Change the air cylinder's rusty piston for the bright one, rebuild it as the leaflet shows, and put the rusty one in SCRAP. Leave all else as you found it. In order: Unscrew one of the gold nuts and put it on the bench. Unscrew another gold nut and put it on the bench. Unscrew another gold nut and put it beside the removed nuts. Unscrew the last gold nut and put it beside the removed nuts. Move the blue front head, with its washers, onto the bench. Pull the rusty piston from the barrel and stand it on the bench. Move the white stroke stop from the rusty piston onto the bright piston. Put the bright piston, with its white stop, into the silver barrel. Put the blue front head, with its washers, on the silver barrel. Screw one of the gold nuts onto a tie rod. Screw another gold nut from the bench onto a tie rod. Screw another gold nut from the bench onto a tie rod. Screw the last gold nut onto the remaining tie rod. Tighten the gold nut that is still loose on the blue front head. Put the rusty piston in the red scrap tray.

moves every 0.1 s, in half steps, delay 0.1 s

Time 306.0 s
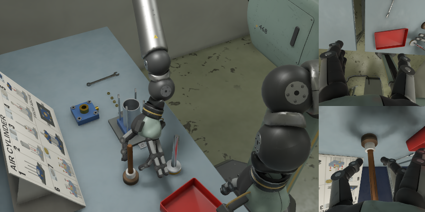C547 R487732412467577445583496445043t500469645i523600631m500529647r477602629e489631510 L548666333500600501452500588126t500576645i523426647m500426647r477426647e618584357

R497530495
R500512500
R502502502
hold
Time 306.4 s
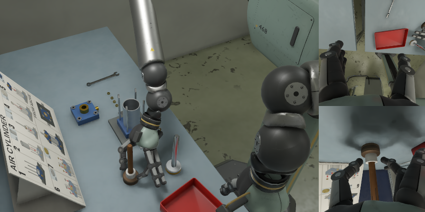C547 R486740411467577445583496445043t500469645i523600631m500529647r477602629e489637508 L548666333500600501452500588126t500576645i523426647m500426647r477426647e618584357

hold
hold
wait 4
R500500500t500502500i500502498m500498500
R498502500t500505500m500495500
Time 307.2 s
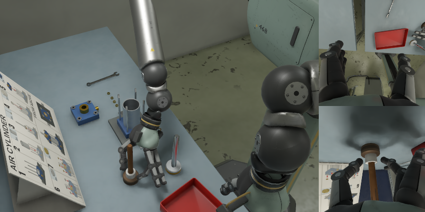C547 R486740411467577445583496445043t500469645i523600631m500529647r477602629e489637508 L548666333500600501452500588126t500576645i523426647m500426647r477426647e618584357

hold
Rt500505500i500503497m500495500
R502498502t500505500m500495500
Rt500505500m500495500
